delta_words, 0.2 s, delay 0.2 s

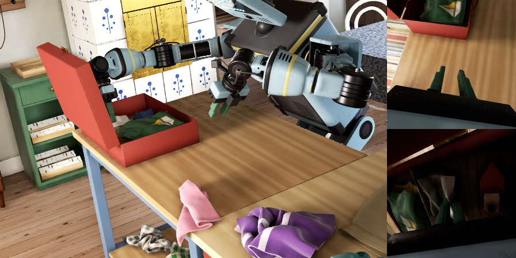R -394 732 1978, 19 89 -41, -47 45 76, 8. L 5 614 1623, -41 81 42, 85 17 49, 30. Base. Camera 791, -4 38 93, 99 11 0

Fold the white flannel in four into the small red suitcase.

R left 4 down 1 away 8 tipaway 0 close 4 L right 0 B500500500
